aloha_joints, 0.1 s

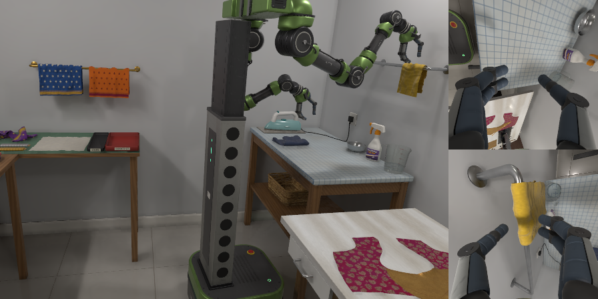R joints -10 63 85 -15 -81 -171, 807 -134 1468, 47 -4 -88, -88 9 -47, 49, tips 0 -34 146, 12 33 147, -12 32 147. L joints -27 -23 146 -24 -61 -152, 415 116 1121, 43 -8 -90, 90 2 43, 49, tips 0 34 146, 12 -33 147, -12 -33 146. Torso joints 757. Base. Camera -644 -1540 1478, 31 90 -30, 95 -31 6
[-0.468, -0.409, 2.551, -0.426, -1.073, -2.658, 0.39, 0.000, 0.034, 0.146, 0.012, -0.033, 0.147, -0.012, -0.033, 0.146, -0.181, 1.103, 1.479, -0.259, -1.413, -2.984, 0.39, 0.000, -0.034, 0.146, 0.012, 0.033, 0.147, -0.012, 0.032, 0.147, 0.757, 0.000, 0.000, 0.000]

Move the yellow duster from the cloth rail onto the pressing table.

[-0.469, -0.409, 2.551, -0.427, -1.073, -2.659, 0.40, 0.000, 0.034, 0.146, 0.012, -0.033, 0.147, -0.012, -0.033, 0.147, -0.181, 1.100, 1.475, -0.260, -1.405, -2.982, 0.34, 0.000, -0.031, 0.145, 0.012, 0.031, 0.146, -0.012, 0.029, 0.147, 0.757, 0.000, 0.000, 0.000]
